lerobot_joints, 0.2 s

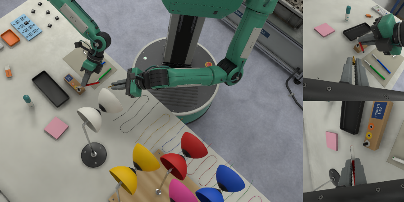R joints 16 86 -57 136 11 -69 1, 415 -451 100, 57 -32 -76, -74 18 -64, 6. L joints 34 -8 -58 92 -130 62 161, 447 -310 169, -1 -84 -54, -100 -4 8, 7. Torso joints 643. Camera 1059 -175 1437, -41 2 -91, -9 99 6
{"right_j1.pos": 15.9, "right_j2.pos": 85.8, "right_j3.pos": -57.1, "right_j4.pos": 135.6, "right_j5.pos": 10.8, "right_j6.pos": -69.1, "right_j7.pos": 1.3, "right_grip.pos": 6, "left_j1.pos": 34.4, "left_j2.pos": -7.9, "left_j3.pos": -57.6, "left_j4.pos": 91.8, "left_j5.pos": -130.0, "left_j6.pos": 62.1, "left_j7.pos": 160.8, "left_grip.pos": 6, "t1.pos": 642.6}

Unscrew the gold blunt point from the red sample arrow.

{"right_j1.pos": 12.7, "right_j2.pos": 90.7, "right_j3.pos": -60.5, "right_j4.pos": 137.9, "right_j5.pos": 6.2, "right_j6.pos": -68.2, "right_j7.pos": -12.2, "right_grip.pos": 0, "left_j1.pos": 35.9, "left_j2.pos": -7.0, "left_j3.pos": -61.3, "left_j4.pos": 92.4, "left_j5.pos": -129.4, "left_j6.pos": 60.2, "left_j7.pos": 151.5, "left_grip.pos": 0, "t1.pos": 642.6}
